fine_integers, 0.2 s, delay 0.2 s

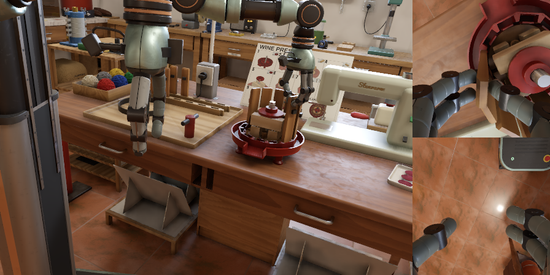R 246 -271 278, 0 -9 -100, -5 99 -9, 54, tips 0 -36 145, 12 35 146, -12 35 146. L 561 243 199, 2 -3 -100, -60 80 -4, 11, tips 0 16 145, 12 -13 146, -12 -13 147. Base. Camera 345 -691 470, -3 91 -41, 99 6 8
24642,-27104,27820,783,-31348,1437,5438,0,-3633,14525,1151,3515,14638,-1152,3515,14638,56065,24348,19946,-9878,29671,-523,1146,0,1579,14476,1152,-1290,14633,-1152,-1265,14653,0,0,0

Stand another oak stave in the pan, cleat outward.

24605,-27128,27822,785,-31352,1432,5496,0,-3675,14542,1151,3549,14643,-1151,3549,14643,51930,29564,22248,-9649,29837,-510,3185,0,2487,14476,1151,-2390,14633,-1151,-2464,14655,1,-8,-1
